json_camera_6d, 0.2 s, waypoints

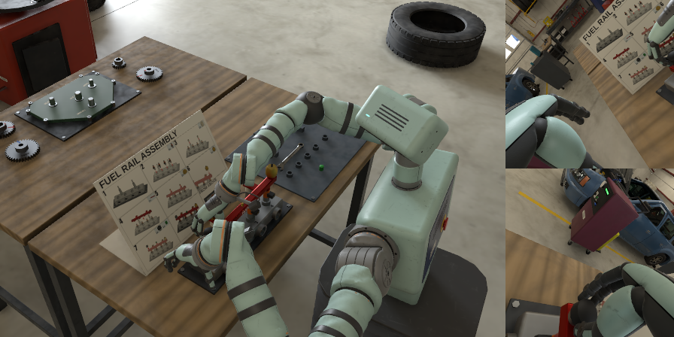R -111 166 1344, -2 75 66, -92 24 -31, 21, tips 6 23 104, 21 54 105, 5 57 105. L -128 225 1102, -3 75 66, 87 34 -36, 81, tips 13 10 103, 18 -89 104, 3 -89 105. Base. Camera 1170, 3 -75 -66
{"right": {"position": [-0.111, 0.166, 1.344], "rotation": [0.388, 0.614, -0.687, -0.921, 0.240, -0.307], "gripper": 0.021, "thumb": [0.006, 0.023, 0.104], "index": [0.021, 0.054, 0.105], "middle": [0.005, 0.057, 0.105]}, "left": {"position": [-0.128, 0.225, 1.102], "rotation": [0.492, -0.563, 0.664, 0.870, 0.341, -0.356], "gripper": 0.081, "thumb": [0.013, 0.010, 0.103], "index": [0.018, -0.089, 0.104], "middle": [0.003, -0.089, 0.105]}, "base": [0.000, 0.000, 0.000]}

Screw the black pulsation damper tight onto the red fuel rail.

{"right": {"position": [-0.111, 0.165, 1.345], "rotation": [0.102, 0.657, -0.747, -0.995, 0.051, -0.091], "gripper": 0.004, "thumb": [0.019, 0.054, 0.090], "index": [0.017, 0.039, 0.099], "middle": [0.004, 0.040, 0.098]}, "left": {"position": [-0.128, 0.224, 1.103], "rotation": [0.492, -0.563, 0.664, 0.870, 0.340, -0.356], "gripper": 0.081, "thumb": [0.013, 0.010, 0.103], "index": [0.018, -0.089, 0.104], "middle": [0.003, -0.089, 0.105]}, "base": [0.000, 0.000, 0.000]}
